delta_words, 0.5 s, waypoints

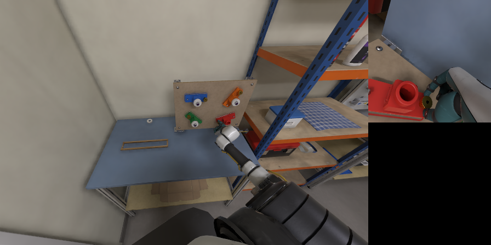R 254 599 649, -9 0 100, 4 100 0, 9, tips 8 29 125, 21 62 125, 7 45 75, -9 41 66, -21 39 59. Base. Head -30 42. Camera 1544, 0 67 74, 100 0 0

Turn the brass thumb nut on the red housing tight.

R right 0 tipaway 0 open 7t508495500i494506500m500500500r500500500l500500500 B500500500
